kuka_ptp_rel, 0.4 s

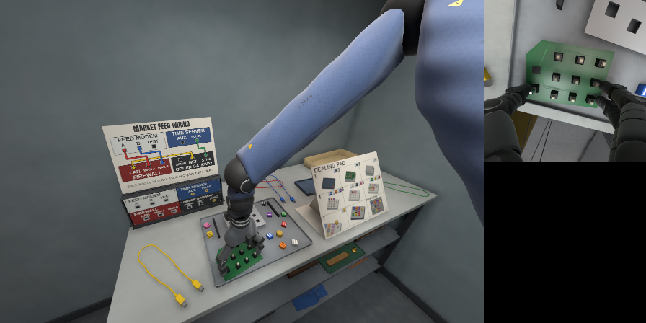R joints 129 4 -127 131 -42 12 -105, 494 56 27, -1 -1 -100, 68 -73 0, 122, tips 0 -74 177, 15 72 178, -15 69 178. Torso joints 549. Base. Camera 146 9 594, 88 11 -46, 12 -99 0

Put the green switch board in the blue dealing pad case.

PTP_REL {A1 3.61, A2 1.83, A3 1.23, A4 -0.53, A5 -0.16, A6 4.69, A7 1.59}
GRIP(106.8)
